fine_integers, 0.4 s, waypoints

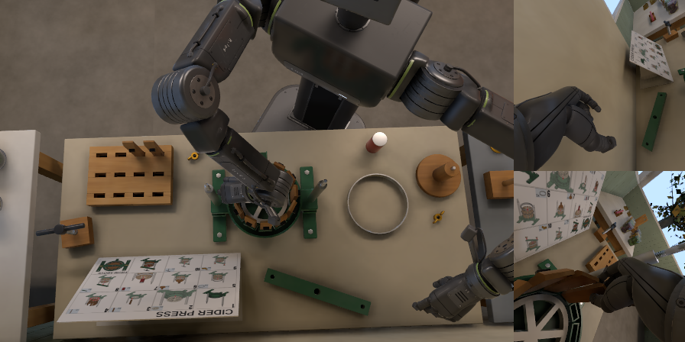R 425 -59 930, -19 -9 -98, 59 -81 -4, 7, tips 13 32 103, 18 52 104, 2 51 102, -8 33 56, -18 33 50. L 432 400 1141, 10 -4 -99, -93 34 -11, 32, tips 13 -9 104, 13 -70 106, 5 -36 62, -9 -34 56, -18 -32 50. Base. Camera 550 77 2048, -18 -11 -98, -50 87 0
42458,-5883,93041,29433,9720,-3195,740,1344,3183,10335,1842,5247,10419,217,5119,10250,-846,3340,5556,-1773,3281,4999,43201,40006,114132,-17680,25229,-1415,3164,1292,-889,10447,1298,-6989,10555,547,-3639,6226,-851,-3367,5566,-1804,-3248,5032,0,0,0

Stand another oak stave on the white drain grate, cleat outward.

42458,-5883,99041,29378,9687,-3243,1369,1342,2915,10369,1839,5660,10425,222,5531,10261,-855,3349,5482,-1820,3282,4965,43219,39938,114160,-17650,25223,-1356,3209,1298,-777,10428,1299,-6985,10558,549,-3661,6172,-866,-3330,5451,-1780,-3250,4997,-31,-9,1
